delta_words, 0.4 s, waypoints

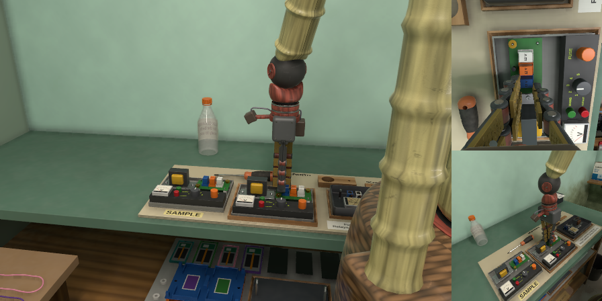R 134 436 873, 0 100 0, -16 0 -99, 16. Base. Camera 1375, 0 37 93, 100 1 0

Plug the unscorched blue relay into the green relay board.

R right 1 down 16 near 3 tipleft 1 close 16 B500500500
